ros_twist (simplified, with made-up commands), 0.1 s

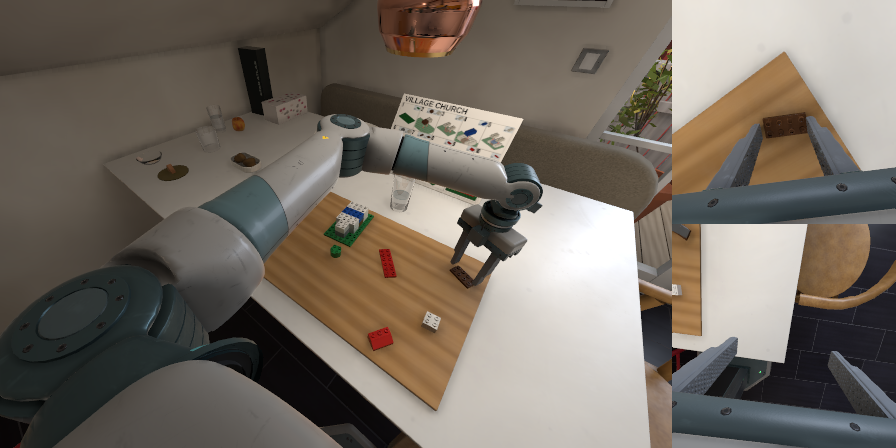R 420 -312 330, 0 0 -100, 0 -100 0, 128. L 638 32 40, 0 0 -100, -43 -90 0, 63. Base. Head 38 43. Camera 120 50 577, 57 45 -69, 62 -78 0

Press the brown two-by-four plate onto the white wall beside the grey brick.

right_twist: {linear: {x: 0.000, y: 0.000, z: 0.000}, angular: {x: 0.00, y: 0.00, z: 0.00}}
right_gripper: {position: 0.128}
left_twist: {linear: {x: -0.001, y: -0.002, z: -0.026}, angular: {x: 0.00, y: 0.00, z: 0.00}}
left_gripper: {position: 0.063}
cmd_vel: {linear: {x: 0.000, y: 0.000}, angular: {z: 0.00}}
head: {pan: 0.00, tilt: 0.00}
